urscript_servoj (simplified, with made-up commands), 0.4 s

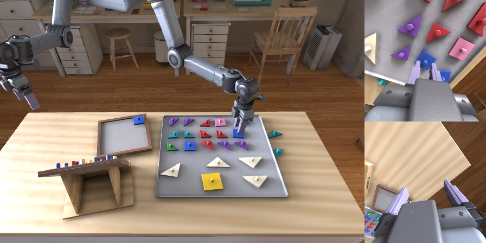R joints 35 -10 -20 74 10 -110 22, 581 -50 209, 0 0 -100, -16 -99 0, 94. L joints 6 18 74 76 -7 -94 -116, 183 724 52, 0 0 -100, -75 -66 0, 27. Torso joints 644. Camera 952 838 788, -64 -34 -69, -45 89 -1
right: servoj([0.6127, -0.1807, -0.3475, 1.2899, 0.1772, -1.9270, 0.3827])
right: rq_move(0)
left: servoj([0.0962, 0.3082, 1.2897, 1.3231, -0.1169, -1.6482, -2.0312])
left: rq_move(183)
set_torso([0.644])

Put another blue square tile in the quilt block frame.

left: servoj([0.0912, 0.3113, 1.2855, 1.2681, -0.1180, -1.5948, -2.0258])
